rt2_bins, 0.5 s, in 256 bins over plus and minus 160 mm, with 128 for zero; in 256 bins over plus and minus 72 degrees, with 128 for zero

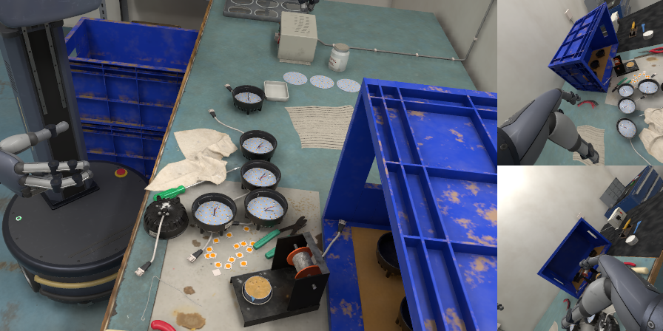R 573 -179 263, 17 98 0, 98 -17 0, 96, tips 15 -12 123, 24 105 124, 6 106 125, -10 40 66, -21 39 60. L 524 320 394, 0 0 -100, -100 0 0, 96, tips 15 12 123, 24 -105 124, 6 -106 125, -10 -40 66, -21 -39 60. Camera 1139 -360 743, -52 53 -67, 65 75 9

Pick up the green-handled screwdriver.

0 133 160 127 128 128 128 78 128 143 129 128 111 129 128 112 128 128 128 128 128 128 128 131 78 86 128 128 126 78 128 113 129 128 146 129 128 144 128 128 128 128 128 128 128
